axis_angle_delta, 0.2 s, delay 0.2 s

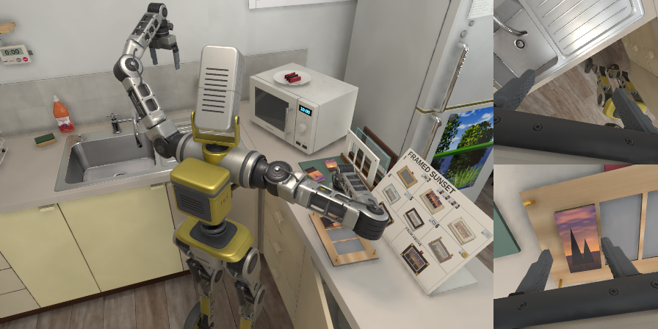R 272 -388 51, 0 0 -100, -75 -66 0, 70. L 339 442 500, 0 0 -100, 0 -100 0, 110. Base. Camera -713 -527 1007, 70 39 -60, 48 -88 -1

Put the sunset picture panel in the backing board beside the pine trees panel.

right position: 7.0 1.9 3.3; rotation: 0.00 0.00 1.00 18.0
left position: 0.0 0.0 0.0
